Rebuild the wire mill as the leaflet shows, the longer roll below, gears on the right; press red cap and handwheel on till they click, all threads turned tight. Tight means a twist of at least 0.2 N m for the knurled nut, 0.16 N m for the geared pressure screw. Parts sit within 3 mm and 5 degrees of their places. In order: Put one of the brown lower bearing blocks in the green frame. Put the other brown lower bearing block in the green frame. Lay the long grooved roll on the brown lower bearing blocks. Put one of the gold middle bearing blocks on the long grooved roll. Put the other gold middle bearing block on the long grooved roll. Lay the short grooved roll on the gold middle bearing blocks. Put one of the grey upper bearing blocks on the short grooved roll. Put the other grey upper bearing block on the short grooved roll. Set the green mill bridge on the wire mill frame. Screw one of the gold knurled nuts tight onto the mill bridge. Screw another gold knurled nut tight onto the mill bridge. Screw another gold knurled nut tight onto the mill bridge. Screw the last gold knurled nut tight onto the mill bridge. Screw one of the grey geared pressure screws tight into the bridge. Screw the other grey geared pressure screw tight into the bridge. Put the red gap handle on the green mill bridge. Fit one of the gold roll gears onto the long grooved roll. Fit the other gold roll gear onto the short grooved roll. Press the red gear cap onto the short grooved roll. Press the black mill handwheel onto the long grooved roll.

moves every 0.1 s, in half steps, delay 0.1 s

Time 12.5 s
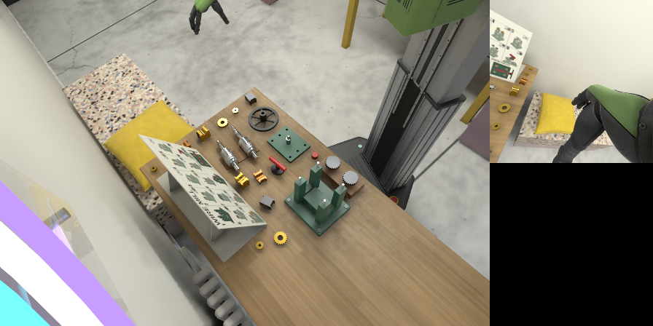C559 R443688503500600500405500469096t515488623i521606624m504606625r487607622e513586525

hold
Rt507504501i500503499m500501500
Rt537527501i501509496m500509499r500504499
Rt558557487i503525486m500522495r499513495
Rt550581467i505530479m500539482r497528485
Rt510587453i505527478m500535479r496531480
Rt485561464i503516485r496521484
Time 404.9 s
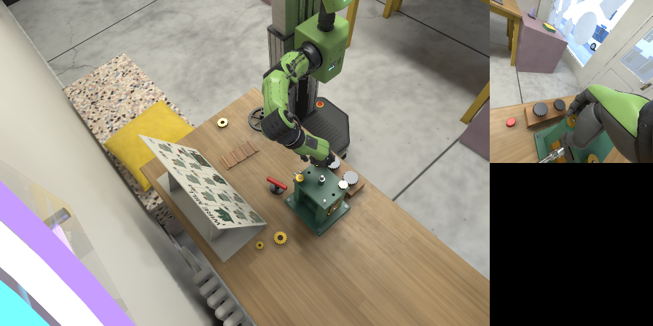C559 R524716372500600502598500482037t516524624i524573626m507578627r490540566e502695437

R487502461489516502500i499494499m499490498
R490500476494510501500i498490499m500498500
Ri499490499m500501500
R502498499498500501500m500503500
R504498500i500499500m500502500
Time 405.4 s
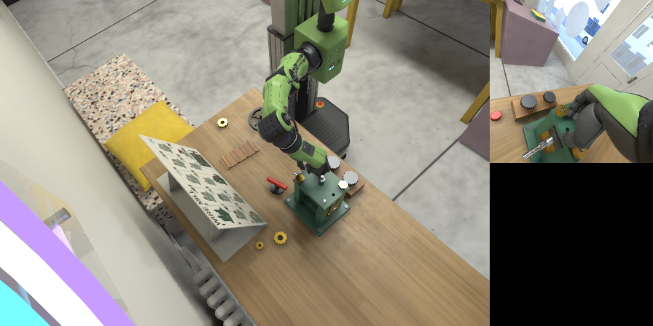C559 R521716365499600496596500473030t515523624i523569625m506569625r490540566e504698435

R509500499
R534500494498502501500i500501500
R558498492i500502500
R550500506502498499500
R525500523506492499500
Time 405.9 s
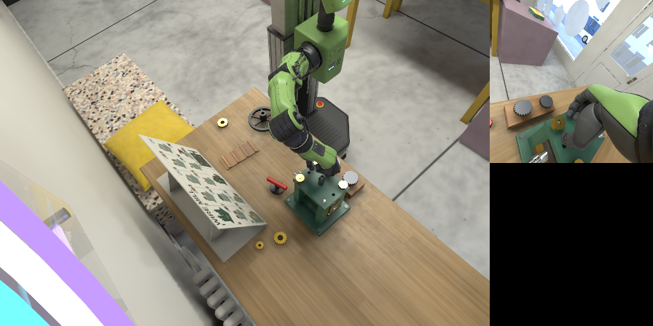C559 R529716364498600495596500472031t515523624i523569625m506570625r490540566e506696436

R506500534510488497500
R507500540510488497500
R511498542511488498500t509502501
R507498540511488498500t513507500
R478498529510490497500t511511499
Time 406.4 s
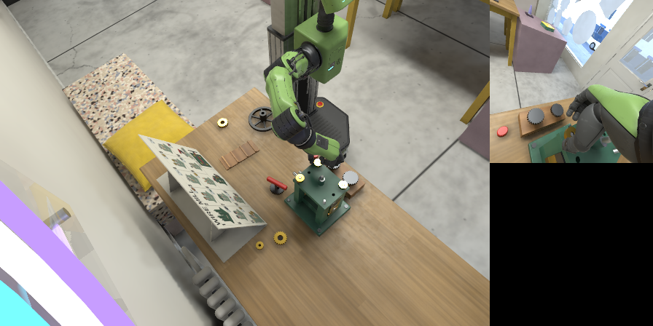C559 R531716373500600503599500483039t512516625i523570625m506570625r490540566e503692440

R446500515508492498500t503506499
R450502494502500499500t498501500
R475502477494508501500t496499500
R490500467490512503500
R489502460489514504500t499499500m499493498
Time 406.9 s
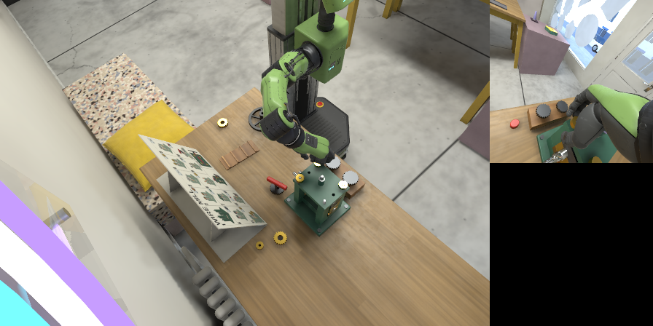C559 R524716374501600503599500484034t516524624i523570625m507578627r490540566e501695438

R486502460488516503500m499490498
R491502461488516503500m499490498
R521502469491512501500i498490499m500497500
R554500482494508501500i499491499m500501500
R553500504501500502500i500498500m500503501
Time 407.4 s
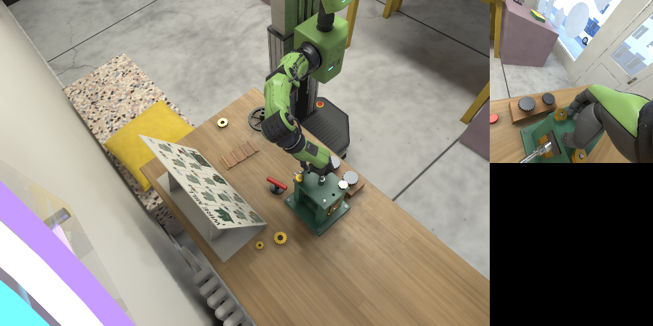C559 R525716365500600495596499472030t515524624i523570625m506567625r490540565e504697436

R531502521507490500500i500501500
R510500533508488498500
R507498540510488497500
R511498542511488498500t508502501
R507498540511488498500t512507501
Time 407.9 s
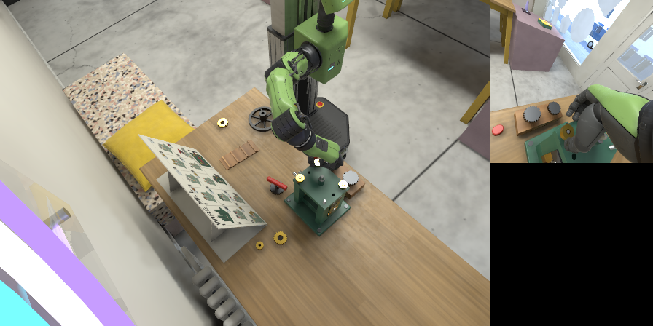C559 R531717371500600501598500481039t508516624i523570625m506570625r490540566e504693439

R478498529510490497500t509511500
R446500515508492498500t503505499
R450502494502500499500t498501500
R475502477494508501500t497498500
R490500467490512503500
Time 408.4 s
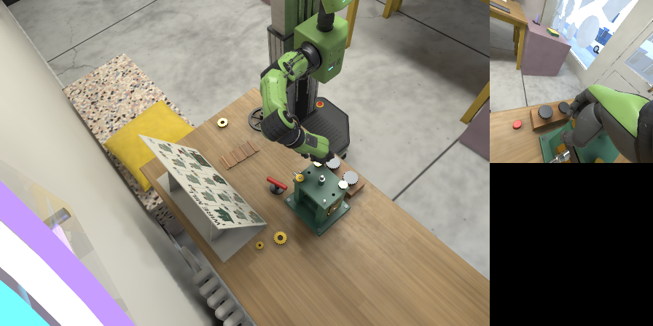C559 R524716375501600506599499486033t517525624i523570625m507576627r490540566e500694439

R489502460488514503500m499492498
R486502460488516503500m499489497
R490502459488516503500m499490497
R523502468490512503500i498490499m500497499
R554500482494508501500i499490499m500502501
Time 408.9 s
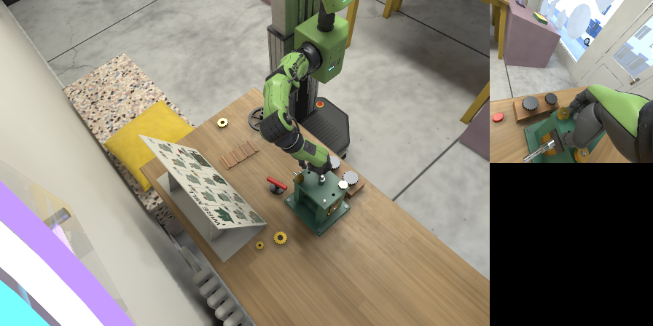C559 R522717365499600496597500474032t515523624i524573625m506567624r490540566e504697435

R555500503500500500500i500498500
R531502521506490499500i500501500m500503501
R510500533508488498500
R507498540511488498500t503502500
R511498542511488498500t508503500
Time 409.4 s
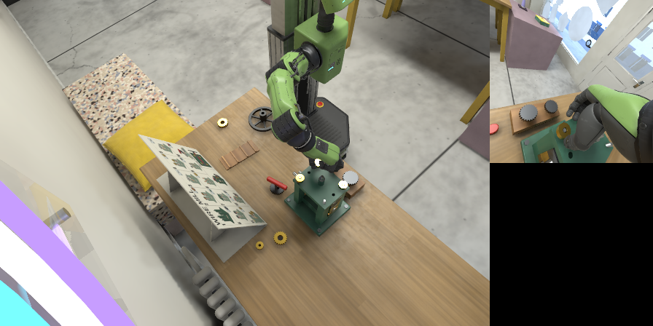C559 R531717370500600500598500479038t507517624i523570625m506570625r490540566e504693439

R509498539511488498500t511508500
R478498529510490497500t508511499
R446500515508492498500t502505499
R449502495502500499500t498500500
R477502476494508501500
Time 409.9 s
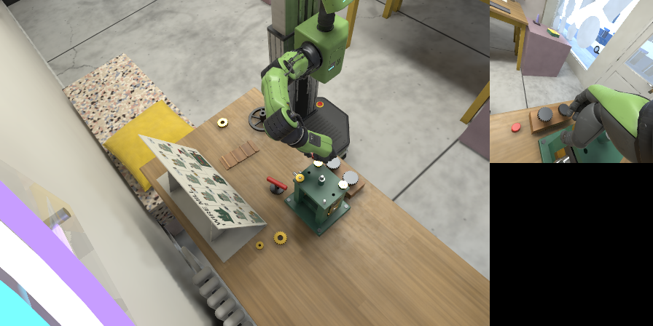C559 R525717376502600507599499487031t518525624i523570625m506572626r490540566e500693439

R492500466490512503500m499495499
R489502460489514504500t499499500m499492498
R486502460488516503500m499490497
R491502461488516503500m499491497
R521500469492512502500i498490499m500498500
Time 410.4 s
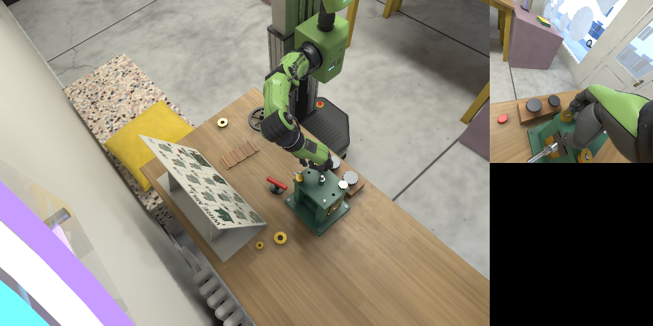C559 R523717367500600498597500476035t515523624i525578626m506569624r490540566e503697436

R554500482494506501500i499491499m500502501
R555500503500498500500i500498500
R531502521507492500500i501501500
R510498533510488497500
R507498540510488497500i500502500
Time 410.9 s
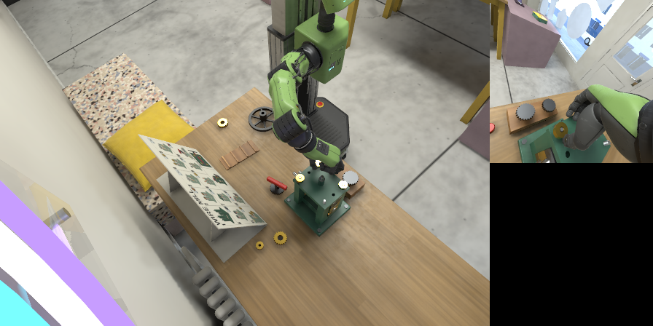C559 R531717368500600498597500477034t508521624i524569625m506570625r490540566e504693438

R510498541511488498500t508503500
R508498537511488498500t511508500
R479498528510488497500t509511499
R447500517508492498500t503505500
R449502495502500499500t499500500
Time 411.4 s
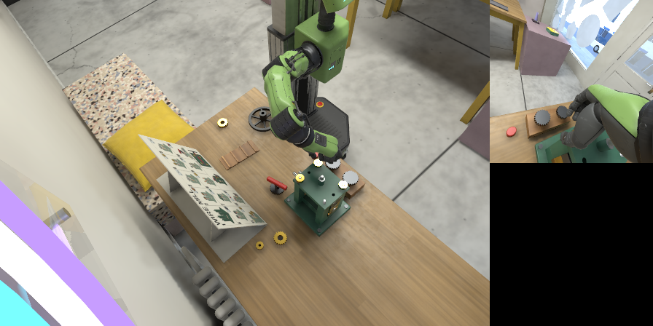C559 R529716376501600506599499487031t518525624i523571625m506570625r490540566e501692440

R475502480495508503500t497498500
R493498481t497498500
R495502487m499492498
R493502492499502498500m499490498
R495500496m499488497
